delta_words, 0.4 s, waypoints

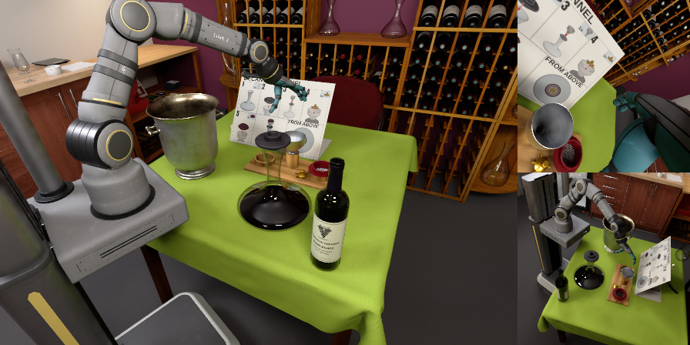R 79 347 892, 12 99 -12, 78 -2 62, 81, tips 13 -29 90, 18 108 91, 3 109 92. Base. Camera 611, -2 55 83, 100 4 0

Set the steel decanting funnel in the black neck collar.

R right 14 down 53 away 42 tipaway 7 ccw 2 tipleft 7t500500500i500500500m500500501 B500500500
